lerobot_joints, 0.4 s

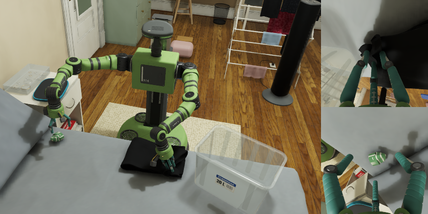R joints 100 60 -104 68 -83 86 -72, 525 -451 124, 0 0 -100, 98 -18 0, 102. L joints 89 14 -108 51 84 -88 -146, 607 210 51, 1 36 -93, -6 -93 -36, 30. Torso joints 375. Camera 1692 280 1222, -80 -11 -58, -18 98 6
{"right_j1.pos": 99.7, "right_j2.pos": 59.6, "right_j3.pos": -104.2, "right_j4.pos": 67.9, "right_j5.pos": -83.2, "right_j6.pos": 86.4, "right_j7.pos": -72.3, "right_grip.pos": 100, "left_j1.pos": 89.1, "left_j2.pos": 14.3, "left_j3.pos": -108.4, "left_j4.pos": 51.1, "left_j5.pos": 83.8, "left_j6.pos": -87.6, "left_j7.pos": -145.6, "left_grip.pos": 30, "t1.pos": 375.5}

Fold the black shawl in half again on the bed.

{"right_j1.pos": 99.7, "right_j2.pos": 59.5, "right_j3.pos": -104.2, "right_j4.pos": 67.7, "right_j5.pos": -83.2, "right_j6.pos": 86.4, "right_j7.pos": -72.3, "right_grip.pos": 100, "left_j1.pos": 88.6, "left_j2.pos": 10.6, "left_j3.pos": -110.6, "left_j4.pos": 48.2, "left_j5.pos": 81.6, "left_j6.pos": -90.1, "left_j7.pos": -144.8, "left_grip.pos": 30, "t1.pos": 375.3}
